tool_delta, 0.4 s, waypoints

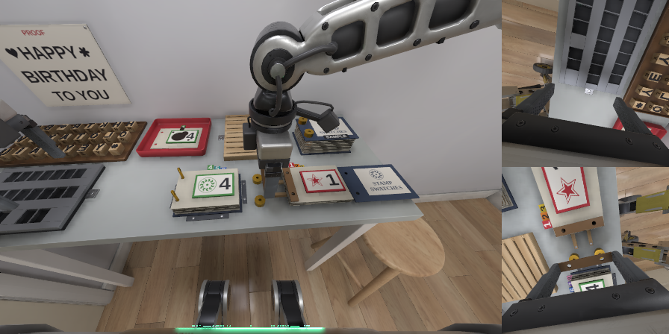R 31 272 226, 0 100 -1, 7 -1 -100, 96. L -405 243 194, 0 100 0, -7 0 100, 110. Base. Head 0 49. Camera 342, 0 75 66, 100 0 0

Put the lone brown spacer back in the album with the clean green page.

R351500469501501500496 L500500500 B500500500 E499500
